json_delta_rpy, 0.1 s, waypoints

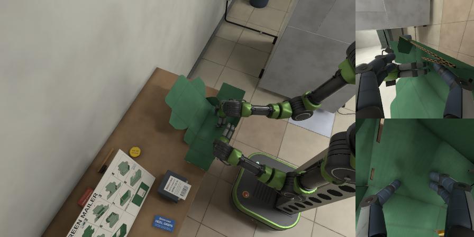R 529 -29 821, 13 12 -98, -56 83 2, 58, tips 0 -38 146, 12 37 146, -12 37 147. L 449 51 879, 6 -91 -41, 16 41 -90, 79, tips 0 49 146, 12 -47 147, -12 -47 147. Base. Camera 411 656 2043, 23 -42 -88, -88 -47 -1

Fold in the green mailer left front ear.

{"right": {"position": {"x": -1.1, "y": -0.1, "z": -10.8}, "rotation": {"roll": 0.8, "pitch": 0.7, "yaw": -0.1}, "grip": 0.52, "thumb": {"thumb_x": 0.0, "thumb_y": -4.1, "thumb_z": 1.0}, "index": {"index_x": 0.0, "index_y": 3.6, "index_z": 0.6}, "middle": {"middle_x": 0.0, "middle_y": 0.3, "middle_z": 0.0}}, "left": {"position": {"x": 19.8, "y": 65.9, "z": 9.9}, "rotation": {"roll": 0.2, "pitch": 0.2, "yaw": -0.2}, "grip": 0.62, "thumb": {"thumb_x": 0.0, "thumb_y": 0.0, "thumb_z": -1.0}, "index": {"index_x": 0.0, "index_y": -0.2, "index_z": 0.1}, "middle": {"middle_x": 0.0, "middle_y": -0.1, "middle_z": 0.3}}, "base": {"forward": -0.1, "left": -0.1, "turn_left": 0.0}}
